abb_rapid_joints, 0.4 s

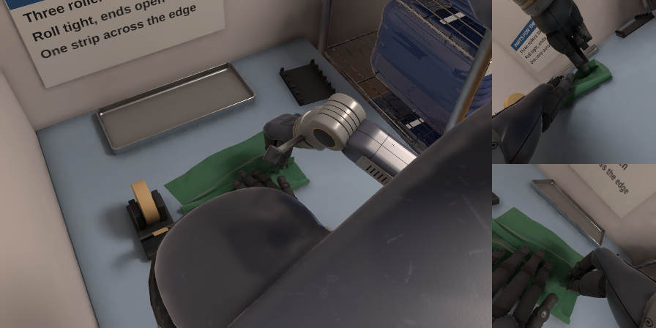R joints -20 9 -7 99 -12 -72 20, 472 -42 889, 3 1 -100, 99 13 3, 0, tips 15 42 126, 24 51 126, 6 51 127, -10 43 56, -22 42 51. L joints -25 -10 -31 91 -69 -65 86, 386 16 835, 44 7 -90, -88 -15 -44, 29, tips 55 -104 74, 27 -144 97, 5 -153 102, -18 -145 97, -40 -123 85. Torso joints 660. Base. Camera -54 265 1643, 57 -25 -78, -44 -90 -3
T_ROB_R: MoveAbsJ [-20.4,9.1,-6.8,99.0,-11.6,-71.6,20.0], vmax, fine, tool0;
T_ROB_R: g_MoveTo 0.0;
T_ROB_R: Set_thumb [14.7,41.6,125.9];
T_ROB_R: Set_index [24.1,51.0,125.8];
T_ROB_R: Set_middle [5.7,51.1,126.6];
T_ROB_R: Set_ring [-9.9,42.6,55.9];
T_ROB_R: Set_little [-21.9,42.0,50.8];
T_ROB_L: MoveAbsJ [-25.3,-9.7,-30.8,91.3,-68.7,-65.4,85.7], vmax, fine, tool0;
T_ROB_L: g_MoveTo 29.4;
T_ROB_L: Set_thumb [55.3,-104.1,74.4];
T_ROB_L: Set_index [27.0,-143.6,96.9];
T_ROB_L: Set_middle [4.6,-153.4,102.1];
T_ROB_L: Set_ring [-17.6,-144.7,97.2];
T_ROB_L: Set_little [-40.2,-123.0,84.8];
Set_torso [659.9];
Set_base [0.0,0.0,0.0];

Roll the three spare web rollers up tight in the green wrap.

T_ROB_R: MoveAbsJ [-20.3,9.7,-6.7,98.5,-11.4,-71.6,19.8], vmax, fine, tool0;
T_ROB_R: Set_thumb [16.1,55.6,121.7];
T_ROB_R: Set_index [22.1,43.9,123.4];
T_ROB_R: Set_middle [5.8,44.3,123.3];
T_ROB_R: Set_ring [-9.9,42.7,55.8];
T_ROB_R: Set_little [-21.4,41.4,51.0];
T_ROB_L: MoveAbsJ [-25.6,-10.4,-31.0,91.9,-69.2,-65.7,85.9], vmax, fine, tool0;
T_ROB_L: g_MoveTo 29.0;
T_ROB_L: Set_thumb [55.2,-104.2,74.3];
T_ROB_L: Set_index [26.8,-143.6,96.5];
T_ROB_L: Set_middle [4.6,-153.1,102.3];
T_ROB_L: Set_ring [-17.5,-144.9,97.4];
T_ROB_L: Set_little [-40.0,-122.3,85.7];
Set_base [-0.2,-0.1,0.0];
